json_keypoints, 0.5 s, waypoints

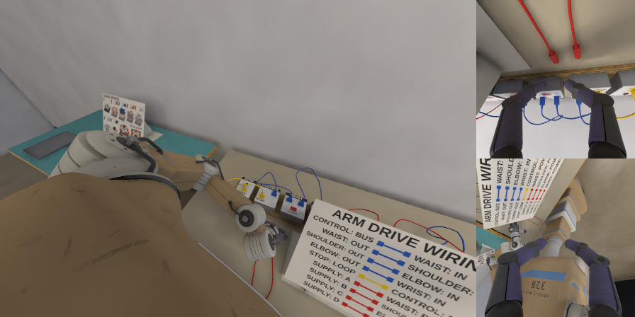R 315 -300 1280, -20 36 -91, -57 -80 -19, 28, tips 0 -23 146, 0 22 146. L 347 174 899, 62 15 -77, -27 96 -2, 27, tips 0 22 146, 0 -22 147. Base. Head 50 44. Camera 68 62 1526, 46 56 -69, 77 -64 0
{"right": {"points": [339.5, -342.8, 1389.2, 329.1, -280.1, 1284.6, 301.6, -318.9, 1275.3], "thumb": [0.0, -22.9, 146.1], "index": [0.0, 22.2, 146.4]}, "left": {"points": [272.6, 155.2, 991.9, 340.6, 196.4, 898.9, 353.3, 150.8, 900.0], "thumb": [0.0, 22.1, 145.7], "index": [0.0, -21.9, 146.8]}, "base": [0.0, 0.0, 0.000], "head": [0.874, 0.759]}

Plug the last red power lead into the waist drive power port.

{"right": {"points": [339.6, -342.9, 1389.2, 329.0, -280.3, 1284.5, 301.5, -319.0, 1275.3], "thumb": [0.0, -22.8, 146.1]}, "left": {"points": [282.5, 150.7, 938.5, 349.7, 195.0, 846.4, 363.0, 149.5, 846.5], "thumb": [0.0, 22.2, 145.6], "index": [0.0, -21.4, 146.8]}, "head": [0.871, 0.760]}
